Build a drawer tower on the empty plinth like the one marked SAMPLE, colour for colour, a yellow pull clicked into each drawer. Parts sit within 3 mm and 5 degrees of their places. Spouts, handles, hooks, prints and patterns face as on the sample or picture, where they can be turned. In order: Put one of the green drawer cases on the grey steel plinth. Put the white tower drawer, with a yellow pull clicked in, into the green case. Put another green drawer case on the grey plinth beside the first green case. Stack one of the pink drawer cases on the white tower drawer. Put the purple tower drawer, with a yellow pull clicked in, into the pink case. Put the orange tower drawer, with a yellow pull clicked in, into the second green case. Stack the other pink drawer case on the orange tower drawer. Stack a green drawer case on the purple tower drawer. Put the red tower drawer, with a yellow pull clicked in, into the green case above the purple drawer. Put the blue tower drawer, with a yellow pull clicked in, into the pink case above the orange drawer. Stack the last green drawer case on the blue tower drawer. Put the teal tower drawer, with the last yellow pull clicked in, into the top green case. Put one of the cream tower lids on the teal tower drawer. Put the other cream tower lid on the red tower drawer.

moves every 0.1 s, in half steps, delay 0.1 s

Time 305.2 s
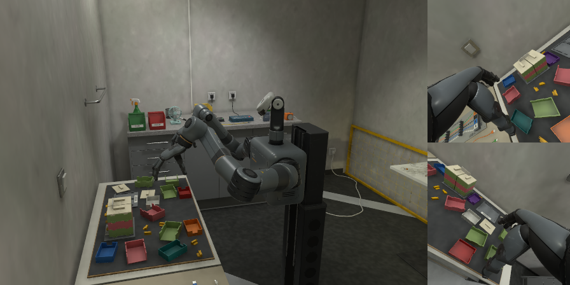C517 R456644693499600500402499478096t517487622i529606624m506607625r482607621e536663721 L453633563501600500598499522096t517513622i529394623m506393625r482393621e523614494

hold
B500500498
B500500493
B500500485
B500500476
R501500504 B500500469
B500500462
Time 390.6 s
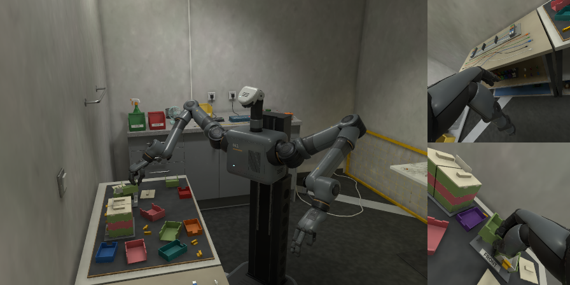C517 R393684656490599496408489462000t517540622i524555624m506553624r486543557e466600737 L580680507500600500571500570096t517513622i529394623m506393625r487460567e645592589

R489502489501536502500
R489502487501538502500
R489500487501538502500
R491502488501538502500
R491502488501538502500
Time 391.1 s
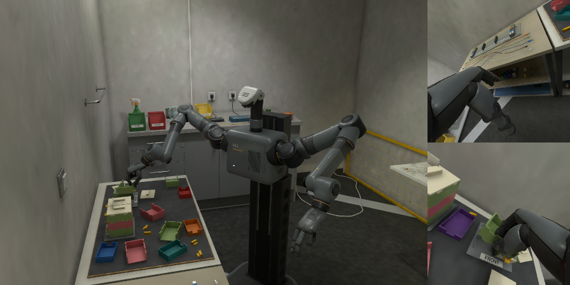C517 R390685654489599499401489496000t517540622i524555624m506553624r486543557e457605732 L580680507500600500571500570096t517513622i529394623m506393625r487460567e645592589

R489502489501536502500
R487502488501538502500
R487502488501538502500
R489502487501538502500
R489502487503538503500
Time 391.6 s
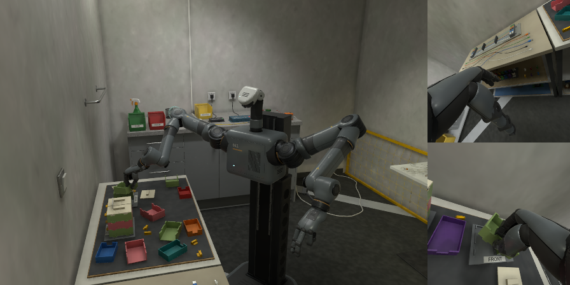C517 R386686651488599503406488531000t517540622i524555624m506553624r486543557e447610724 L580680507500600500571500570096t517513622i529394623m506393625r487460567e645592589

R489502487503538501500
R487504488501536502500
R487502488501536502500
R489502489503538501500e475518452
R489504489503538501500e477512447
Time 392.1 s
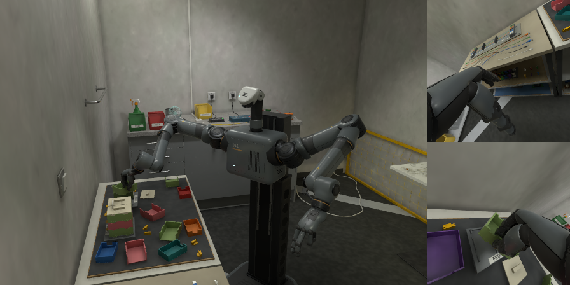C517 R383686648489599508422487561000t517540622i524555624m506553624r486543557e438617712 L580680507500600500571500570096t517513622i529394623m506393625r487460567e645592589

R487504488501538502500e480516448
R487504488501538502500e482518449
R487504488503538501500e483518446
R487506488503536501500e486518447
R489510487503536501500e488522447
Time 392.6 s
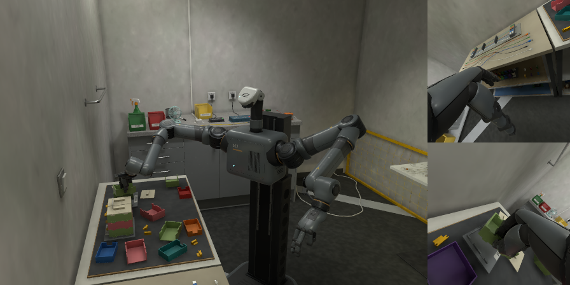C517 R380688645492599513449485584000t517540622i524555624m506553624r486543557e433621699 L580680507500600500571500570096t517513622i529394623m506393625r487460567e645592589

R489514489503536501500
R487518490501534502500t503526487
R491524493501528502500
R494526496501520502500
R497528497500512500500
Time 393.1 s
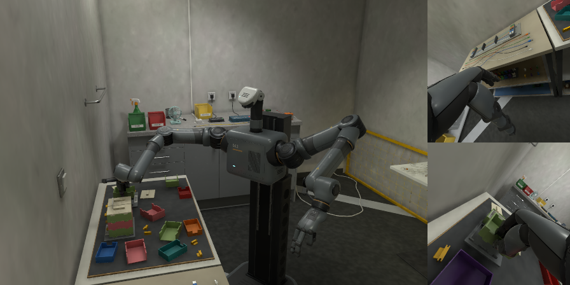C517 R377693642496599516476484596000t517540622i524555624m506553624r486543557e431627686 L580680507500600500571500570096t517513622i529394623m506393625r487460567e645592589

R499526498
R500516500
hold
hold
hold
hold
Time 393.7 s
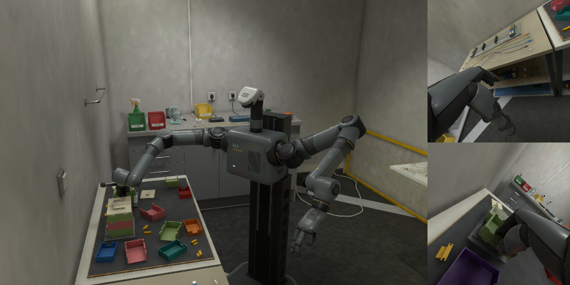C517 R377698642496599516479484597000t517540622i524555624m506553624r486543557e431630683 L580680507500600500571500570096t517513622i529394623m506393625r487460567e645592589

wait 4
R497506503504496499500
R492512507506490498500
R490516508506486498500
R490514508504488499500
R496512506502492499500
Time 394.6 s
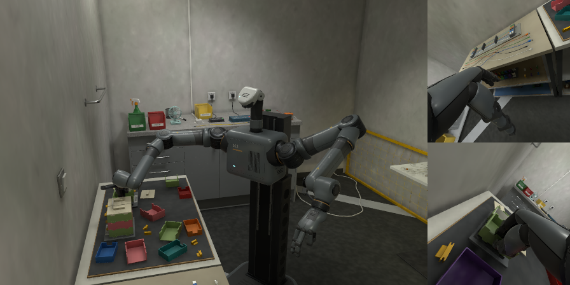C517 R375700643497598519472481594000t517540622i524555624m506553624r486543557e431631683 L580680507500600500571500570096t517513622i529394623m506393625r487460567e645592589

R499510503
R500508500
R500506500
R500506500
R500506500t504526488i499482491
